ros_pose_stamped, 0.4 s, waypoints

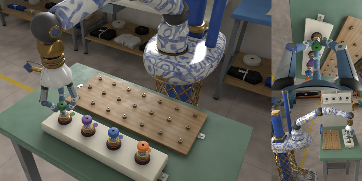R 667 -102 983, 0 -1 -100, -95 31 0, 26, tips 0 -22 146, 18 10 146, -18 10 146. Base. Camera 1065 374 1498, -69 -38 -62, -50 87 2
pose: {position: {x: 0.6672, y: -0.1018, z: 0.9830}, orientation: {x: 0.589, y: -0.808, z: 0.002, w: 0.003}}
gripper: {position: 0.0258}
thumb: {thumb_x: 0.0000, thumb_y: -0.0217, thumb_z: 0.1464}
index: {index_x: 0.0185, index_y: 0.0098, index_z: 0.1457}
middle: {middle_x: -0.0175, middle_y: 0.0097, middle_z: 0.1463}
base: {forward: 0.0000, left: 0.0000, turn_left: 0.000}

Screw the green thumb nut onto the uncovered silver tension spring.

pose: {position: {x: 0.6673, y: -0.1022, z: 0.9768}, orientation: {x: 0.589, y: -0.808, z: 0.002, w: 0.003}}
gripper: {position: 0.0111}
thumb: {thumb_x: 0.0000, thumb_y: -0.0177, thumb_z: 0.1449}
index: {index_x: 0.0133, index_y: 0.0064, index_z: 0.1432}
middle: {middle_x: -0.0125, middle_y: 0.0068, middle_z: 0.1443}
base: {forward: -0.0001, left: 0.0000, turn_left: 0.000}
